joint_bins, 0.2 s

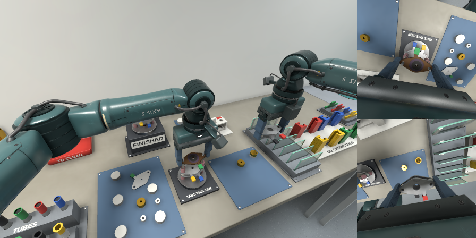R joints 101 50 -101 89 -83 88 -163, 510 -286 158, 0 0 -100, 35 -94 0, 82. L joints 82 6 -83 82 -99 94 96, 452 -47 108, 0 -1 -100, -35 94 -1, 82. Torso joints 367. Base. Head 0 37. Camera 116 -1 505, 80 0 -60, -1 -100 0

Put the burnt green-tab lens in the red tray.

128 128 128 128 128 128 128 172 136 128 134 129 135 136 129 171 128 128 128 128 128 128
